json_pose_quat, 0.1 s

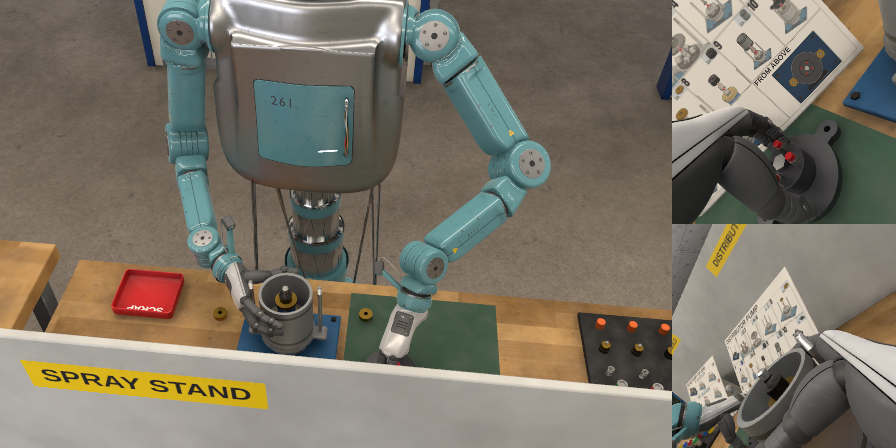R 429 11 136, 6 100 -5, 100 -6 0, 96, tips 15 -21 118, 21 114 119, 4 116 120. L 482 218 33, 0 0 -100, -97 24 0, 71, tips 15 -4 124, 24 -90 125, 6 -90 125. Base. Camera 1250 199 1190, -70 -8 -71, -12 99 1
{"right": {"position": [0.429, 0.011, 0.136], "rotation": [0.472, -0.528, -0.497, -0.502], "gripper": 0.096, "thumb": [0.015, -0.021, 0.118], "index": [0.021, 0.114, 0.119], "middle": [0.004, 0.116, 0.120]}, "left": {"position": [0.482, 0.218, 0.033], "rotation": [0.001, 0.615, -0.788, 0.000], "gripper": 0.071, "thumb": [0.015, -0.004, 0.124], "index": [0.024, -0.090, 0.125], "middle": [0.006, -0.090, 0.125]}, "base": [0.000, 0.000, 0.000]}

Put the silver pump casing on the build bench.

{"right": {"position": [0.429, 0.011, 0.137], "thumb": [0.015, -0.022, 0.117], "index": [0.021, 0.115, 0.119]}, "left": {"position": [0.482, 0.218, 0.034], "gripper": 0.070, "thumb": [0.015, -0.005, 0.124]}}
